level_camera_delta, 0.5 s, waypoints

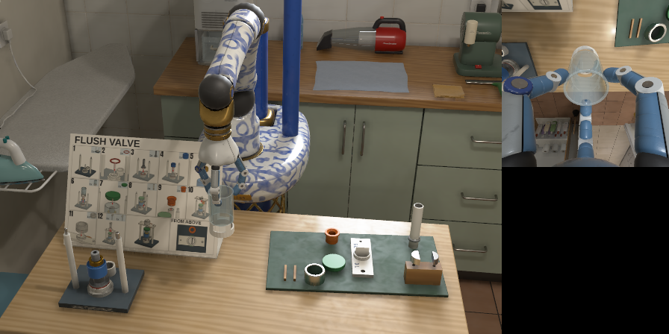R -80 835 1305, 0 100 -1, 78 -1 -63, 51, tips 0 -33 145, 30 17 146, -29 18 146. Base. Camera 1102, -1 51 86, 100 1 0

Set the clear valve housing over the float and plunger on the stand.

R312455476500499501485t500532485i461475473m538477475 B500500500
